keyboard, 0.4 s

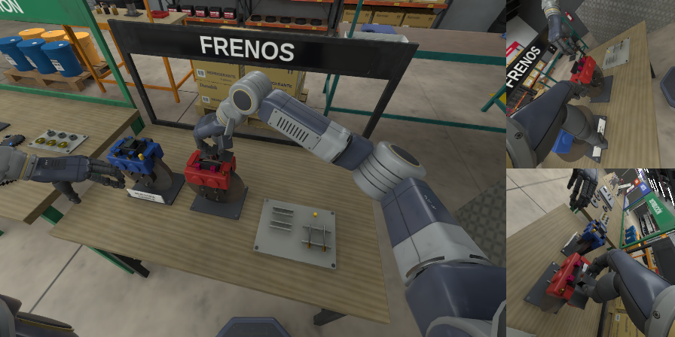R -110 421 435, 4 98 18, -97 -1 23, 14, tips 15 32 124, 24 61 126, 6 61 125, -10 43 56, -22 42 51. L -411 467 325, 13 99 11, -92 16 -35, 96, tips 15 12 123, 21 -106 124, 4 -106 125, -13 -107 122, -28 -104 102. Base. Head 0 49. Camera 744, 0 75 66, 100 0 0

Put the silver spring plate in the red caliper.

R> a26 f17 w22 i1 x14
